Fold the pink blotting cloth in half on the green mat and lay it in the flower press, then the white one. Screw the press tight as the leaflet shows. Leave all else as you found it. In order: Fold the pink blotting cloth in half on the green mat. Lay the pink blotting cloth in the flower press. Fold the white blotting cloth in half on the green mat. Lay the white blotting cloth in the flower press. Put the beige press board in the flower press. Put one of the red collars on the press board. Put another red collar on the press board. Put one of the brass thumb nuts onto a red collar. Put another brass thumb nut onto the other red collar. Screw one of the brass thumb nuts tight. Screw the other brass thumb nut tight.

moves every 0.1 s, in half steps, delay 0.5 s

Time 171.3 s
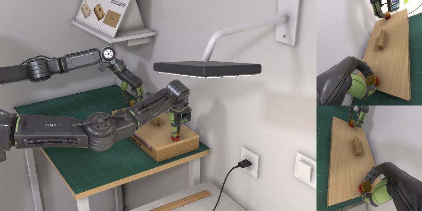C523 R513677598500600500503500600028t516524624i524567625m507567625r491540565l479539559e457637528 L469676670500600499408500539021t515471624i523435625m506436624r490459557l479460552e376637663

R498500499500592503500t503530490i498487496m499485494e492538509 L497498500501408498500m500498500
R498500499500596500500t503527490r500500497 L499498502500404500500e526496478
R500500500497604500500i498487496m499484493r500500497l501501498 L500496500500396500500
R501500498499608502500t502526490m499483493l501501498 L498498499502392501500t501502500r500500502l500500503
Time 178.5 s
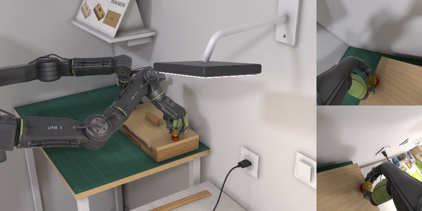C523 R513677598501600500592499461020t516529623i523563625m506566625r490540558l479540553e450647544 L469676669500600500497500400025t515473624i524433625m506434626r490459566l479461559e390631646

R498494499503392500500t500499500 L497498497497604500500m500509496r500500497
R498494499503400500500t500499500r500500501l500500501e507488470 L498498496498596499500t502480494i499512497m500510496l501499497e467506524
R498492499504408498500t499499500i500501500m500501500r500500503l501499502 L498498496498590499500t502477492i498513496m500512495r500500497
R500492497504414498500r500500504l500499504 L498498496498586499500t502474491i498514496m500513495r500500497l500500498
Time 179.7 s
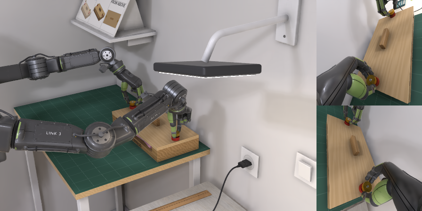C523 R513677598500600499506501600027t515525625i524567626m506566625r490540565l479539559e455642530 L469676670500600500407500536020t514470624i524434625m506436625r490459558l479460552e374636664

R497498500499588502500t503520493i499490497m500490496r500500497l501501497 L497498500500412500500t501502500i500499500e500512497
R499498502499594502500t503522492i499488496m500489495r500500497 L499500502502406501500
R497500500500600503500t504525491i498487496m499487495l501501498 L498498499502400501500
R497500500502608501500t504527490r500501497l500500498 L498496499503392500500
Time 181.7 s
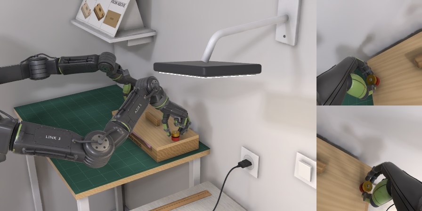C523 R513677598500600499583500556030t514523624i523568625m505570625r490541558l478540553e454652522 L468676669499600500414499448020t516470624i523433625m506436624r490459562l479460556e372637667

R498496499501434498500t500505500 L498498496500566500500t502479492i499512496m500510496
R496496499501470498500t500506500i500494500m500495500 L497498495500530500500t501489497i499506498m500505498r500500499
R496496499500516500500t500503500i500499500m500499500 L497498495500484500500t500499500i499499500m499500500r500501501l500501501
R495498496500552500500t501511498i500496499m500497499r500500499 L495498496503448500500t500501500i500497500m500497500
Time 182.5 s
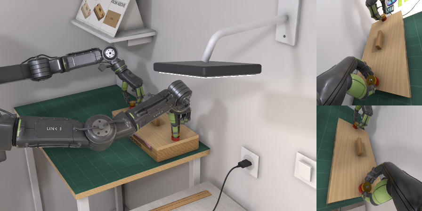C523 R513677598500600500509500600026t515525625i523565626m506566625r490541566l479539559e456643528 L469676670500600499406500533022t514472624i523434625m505436625r490459558l479459553e374637664

R499500502499596502500i498488496r500500497l501500498 L497498500502404501500t500502500r500500501
R499500502500606500500r500500497l500500498 L498496499501396498500m500499500r500500502l501500501
R500500500500610500500t504522493i499489497m500489496r500500497l500500498 L498498499501390498500i500499500m501499500l501500504
R500502500500612503500t504521493i499491497m500490496l500500498 L498498499502388501500r500500502l500501504e578480416
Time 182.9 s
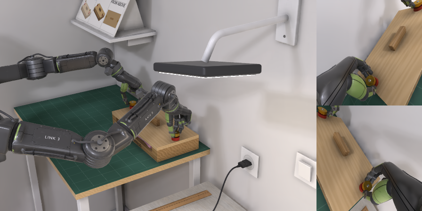C523 R513678598500600500556500583021t513529624i524565625m506566625r490540563l479539557e455649520 L469676669500600499401500485029t514475624i523429625m505432625r490460559l478460553e369637669

R497502500499602502500t504520494m500491497r500501497l500501498 L498496499502398501500t501495500i501503500m501504500r500500506l500501505
R497502500499580502500t504519494i498493498m500492497l500501498 L498496499502420501500i501503500
R496502499499550502500t504518495 L495498496502450501500m500504500
R496502499499522502500r499501499l500501499 L494498498t500501500i500503500m500504500
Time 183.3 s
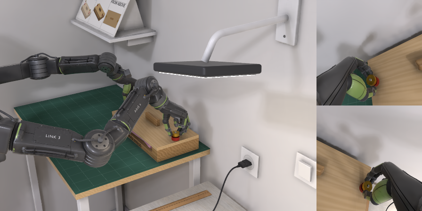C523 R513677598501600500599499515021t513529624i524563625m506565625r490540560l479540554e454651528 L469676669500600499445500417031t514477624i523430625m505430625r490460560l479460555e378635661

Rt504517495i499493498l500501499 L496498499500496500500i500503501m500499500
Lm500499500
Rr500502499 Lt501494499i499500500m500503499
Lt502483496i499505498m500509497r500500498l500499498
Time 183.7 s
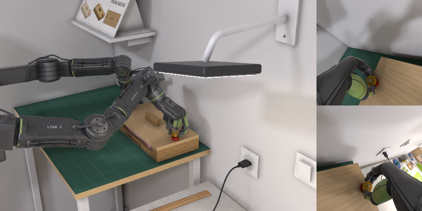C523 R513677598501600501591499458021t513528624i524564625m506565625r490541557l478541552e450646544 L469676669500600500501500400025t515473624i524433625m506433625r490460566l479461560e391631644

Lt502482495i499507497m500510497r500500497l501500497
L497500497t502481494i499509497m500510496l501500497
Lt501480494i499509497m499511496r500500497l501499497
Lr500500497l501500497
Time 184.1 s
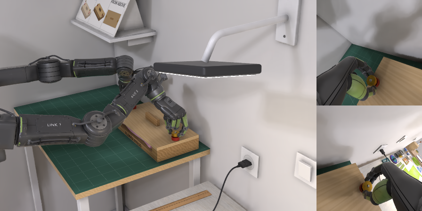C523 R513677598501600500589499455021t513528624i524564625m507565625r490542556l478542551e450645545 L469676669500600500503500400026t515475624i524434626m506433625r490460566l479461560e392631643

Rt505518495i499492498 Ll500500498
Lt501479493i498509497r500500497l500500498
R496502499500496503500t503514497i499494499m499494498 L497498497500502500500i498510497m500512495l500500498
R496500499500476503500t501505499i499498499m500498499 L497500497500522500500t502478492r500500497l500499498
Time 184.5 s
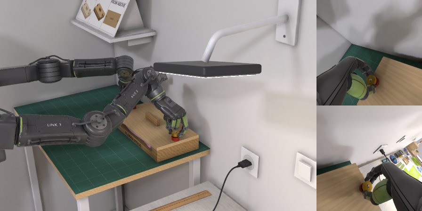C523 R513677598501600500590499455021t513528624i524564625m507565625r490543556l478542551e450645545 L469676669500600500502500400021t515471624i524435625m507435625r490460563l479461557e392631643

R496500499500452500500t499499500i500501500m500501500 L496500499500548500500t502477492i499511497m500513495r499499498l500499498
R496500499500422500500t499497500i500503500m501503500 L497500500497576500500t502474490i499513496m500515494
R496500499500400500500t499495500i500505500m500505500 L497500500497600500500t502473490r499499499l500499499e430510587
R497498497500390500500m500504500 L497500497498612499500r500499499l500499499
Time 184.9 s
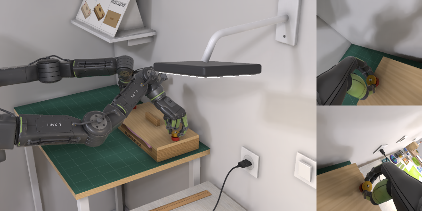C523 R513677598501600500590499456021t514528624i524564625m506565625r490543556l478542551e450645544 L469676669500600500502500400021t515471624i523434625m506435625r491460559l479460554e392631643

R497496497500388500500 L497500497498612499500t502474490i498511496
R498494499503398500500m500500501r500499502l500499501 L498500499497602500500t501476491i498511497m499514494r500499499
R500496497503406500500t501500500m500499500r500498505l501497503e509482474 L498500496498594499500t501477492i498510497m499513495r500498499e471506523
R500496497503412500500r500499504l500499504 L498500496497590497500t501478492i498509497
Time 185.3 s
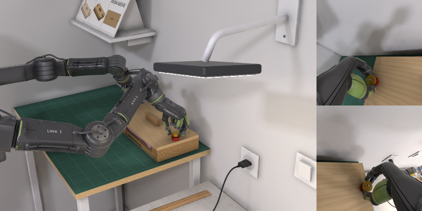C523 R513677598500600499600500507028t514525625i524568625m507569625r490543556l478542551e453651531 L469676669499600500453500412020t515471624i524435625m507435625r490459557l479459552e381634658

R500496497503416500500m500500499r500498506l500499503 L498500496498586499500m499512495
R498496499503418500500t501505500i500497500m500497500r500499506l500499506 L498500496498584499500t502480493
R498496499501426498500t501506500i500495500m500496500l501499505 L500500497498574499500t502479493i499508498
R498496499501438498500t501506500 L500498497500560500500t502481494i499507498m500510496
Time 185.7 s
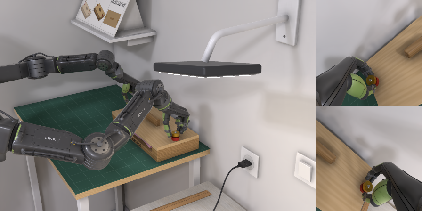C523 R512678599500600499573500568033t513522625i524570625m506571625r490543557l478541551e454652521 L469676669499600500408499461021t515471624i524435625m507435625r490458556l478458551e371636667

R498498499501478498500t500501499i500496500m500495500 L498498496500522500500t501491498i500503499m500504499
R498500499500526500500t500508498i500499499m500499499 L498500496500476500500t499500500i500499500m500499500
R495500496497558500500t501519495i499494498m500495498r500500498l500500498 L498500496502442501500t500502500i500497500m500496500e468500526
R494498498499574502500t502528491i498490497m499491496r500500497e494550464 L497500497502424501500t501503499i500495500m500495500
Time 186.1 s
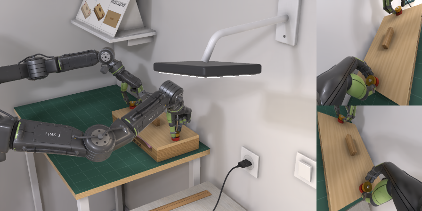C523 R513677598500600500515500599028t515525625i524568625m506568625r490541565l478539558e456644526 L469676669500600500404500528021t514472624i523436624m506436624r490457556l478458551e373637666

R497498500500582500500t504529489i498487496m499487495l501500497 L496496499500418500500
R497498500500586500500t505529489i498486495m499486494r500500497l501501497 L496496502501414498500t500502500i500499500
R500498500500590500500t505529489i498486495m500485494r500500497 L499496502501410498500
R500500500499596502500t505528489l501501498 L498498499500404500500t500501501i500500501r500502504l500500503
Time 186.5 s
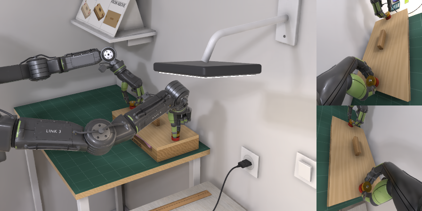C523 R513678598500600500517500598024t515526624i524565625m506565625r490541566l479539559e456644527 L469676669500600500403500526024t513474624i523435624m506435625r490457556l478458551e374637665

R500500500499604502500t504527490i498487496m500486494r500500497l500500498 L498496499502396501500i500498501m500499501r500501504l500501503
R498500499499612502500t504525491i498488496m499487495l500500498 L498498499502388501500t501500500r500503504l501503504
R498502499499614502500t504524492i498489497r500501497l500500498 L498498499502386501500t501499500i501500500m501500500r500501506l500501505
R497502500499598502500t504523493i498490497m499488496l500501498 L497496497502402501500t501495500i500505500m500505500r500501506l501501506
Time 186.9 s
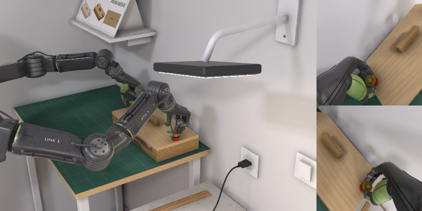C523 R512677598500600500570500571020t514529624i524564625m506566625r490541562l479540556e454652521 L469677669500600500406500466030t514476624i523432624m506430625r490457556l478458551e369635669

R497502500499576502500t503521493i499491497m500490496 L498496496502424501500m500505500l500500504
R496502499499534502500t501510498i500496499m500495499 L497498497500466500500t500496500i500505500m500505500
R494502498500484500500t500500499i500501500m500500499r500499501l500499501 L494500498500516500500t500496500i500499500m500500499
R496500499500438500500t500498500i500502500m500502500 L494500498500562500500t500494499i500504499m500505498
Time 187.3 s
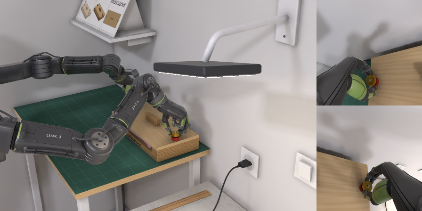C523 R513677598500600500600500503020t515529624i524563625m506565624r490541559l479540553e453652530 L469677669500600499456499410032t514477624i523430625m506429626r490460560l479461555e379633660

R496500499500408500500t500496500i500504500m500504500 L494500498499592502500t501482494i499510497m500509496r500500497l501500498e437508585
R497498497500392500500i500504500m500504500 L496498499497606500500t502473489i498516495m500515494
R495498496500388500500t500497500 L497498497497610500500t502472489r500500497l501500497
R497496497501392498500t500497500i500501500m500501500r500500501l500500501 L498498499498608499500i497516495m499516494r500500497l501500497
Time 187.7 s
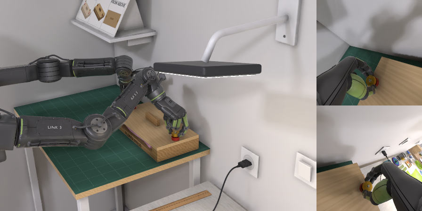C523 R513677598501600500593499463021t515528624i524564625m506566625r490542557l479541552e449647544 L469676669500600500495500400025t515473624i524434626m506433626r490460566l478461559e391631645

R498494499504402498500t500498500i500501500r500500502l500500502e510488466 L498498499497598497500r500500497e463502532
R500496497503408500500t500499500l500501504 L498498499497590497500t501474490i498514495m499515495r500500497l500500498
R500496497503412500500r500501504l500500503 L498496499498586499500t501476491i498513496m500513496r500500497l500500498
R498494499503416500500i500501500r500500504l500500503 L498496499498584499500t500478492i498511496m500511496l500500498
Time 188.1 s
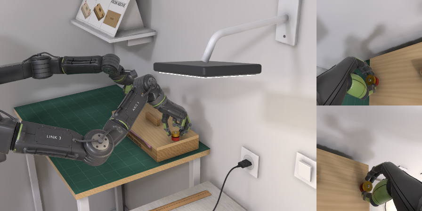C523 R513678598500600499596500529029t515524624i524568625m506570625r490540558l478540553e453653529 L469677669499600500434499425020t517469624i524435625m507434625r490460563l479461558e378633661

R498496499503422500500t500505500i500496500m500496500r500500505l501499504 L497498497498580499500t499486496i499507498m500507498r500499497l500499498
R498496499501434498500i500496500l501499503 L497496497500568500500t498488496i499506498m500505498l500499498
R498498499501460498500t500505500 L498496496500540500500t499493498i500503499m500503499r500500499l500500499
R497498497501506498500t500499500i500496501m500496501 L498498496501494498500t500499500i500501500m500501500r500501501l500501501
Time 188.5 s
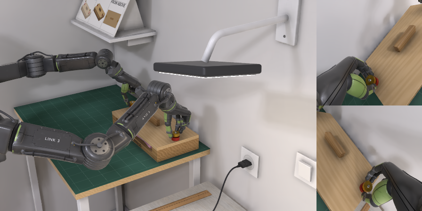C523 R513678598500600499547501588032t515523624i524570625m506570625r490541561l478540556e455651522 L469677669499600500400499494019t517470624i524436625m506435625r490460560l479461554e369636669

R494498498500546500500t500504499i499500500m500500501 L497498497501454498500t500501500i500498500m500498500
R494500498499570502500t501513497i499496499m500496499r500500498l500500498e493556465 L496498499502430501500t500502500i500495500m500495500e470492527
R496498499500580500500t502524493i499491497m500491496r500500497e483562489 L496498499502420501500t500504500i500493500m500494500r500500502l501500502e482496519
R498498499500588500500t503529489i499487495m499486493l501500497 L497498500503412500500t499504500i500495501m501495500l501501502e498516499
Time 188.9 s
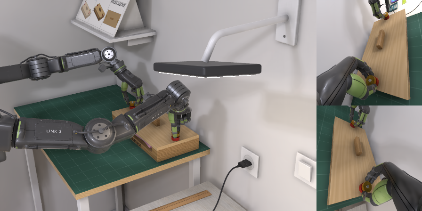C523 R513678598500600500505500600027t515525625i524567625m506567625r490541566l479539560e455644529 L469677669499600499407500537021t517472624i523436625m505435625r491459557l479460552e374636665

R500498500499594502500t503527490r500500497l501501497e486532514 L497500500500406500500r499499505l500499504e518534481
R500500500499600502500t503527490i498486496m499483493r499500497 L500496500501410498500t498494500i500504500m501505500r499499506l500500505
R501500498499608502500t503528490l500500498 L498496499501424498500t499494500i500506500m500505500
R500500497499610502500t503527490i498488496m500485494r500500497l500500498 L498496499500458500500i500506500m500505500r500500503
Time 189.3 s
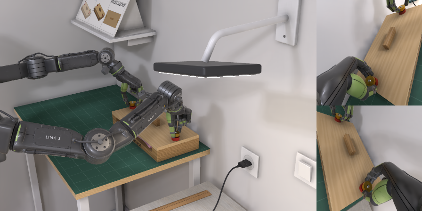C523 R513678598500600500539500592022t515528624i523565625m506566625r490541565l479539559e455650525 L469676669499600500400499503026t517474624i524433625m505432625r491460558l478461553e370636668

R498500499499614502500t503525491i498489496m500486494l500500498 L498498499500506500500t500499500i500501500m500501500
R498502499497600500500t502521493i498491497m500489496r500501497l500501498 L497500500500548500500t501490497i499505498m500506498r500500499l500500499
R496500499497576500500t502519494i498492498m499490497l500501498 L496500499499576502500t502478493i499509497m499510496r500500497l500500497
R496500499500546500500t501513497i499495499m499494498 L496498499500586500500t502471488i498513495m499514494l501500497e482496516
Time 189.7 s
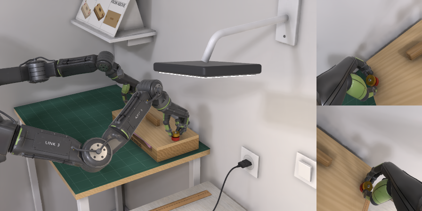C523 R513678599500600500593500537019t515529624i524563625m506565625r490540561l479540555e451658529 L469676669500600500421500438026t515473624i524433625m506432625r490460565l479461559e373640665

R497502497500502500500t500504499i500498499m500497499r500499501l500499500 L498498499498576499500t500472489i498514496r500500497l501499497
R498502496500458500500t500498500i500500499m501500499l500499501 L498496499500552497500t498480493i499510497m500509497
R498500496500422500500t500496500i500502500m501502500 L498496499501508498500t497495499i500503500m500502500r500500501l500500501
R498500496500398500500t499494500i500504500m500505500r500500501l501500501 L498498499500464500500t498502500i500499500m500498500
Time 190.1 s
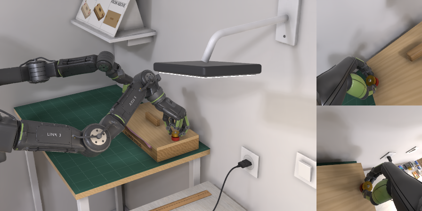C523 R513677599500600500594500467020t515529624i524563625m507566625r490541558l478540553e448652545 L469677669499600500408499460021t517470624i524435625m506434625r490460564l478461558e371641666

R498498496500392500500t499495500i500505500m500505500r500500503l501500502e517518423 L497498500500428500500t498504500i500497500m500496500e510510491
R498496496501390498500i500505500m499504500r500500504 L496498502500404500500t499504500i500496500m500496500l500500501
R498494499503392500500t500499500i500503500m499500500r500499503l500500504 L496498502502396501500
R498492499503392500500i500501500r500500502 L497496500502396501500m500499500
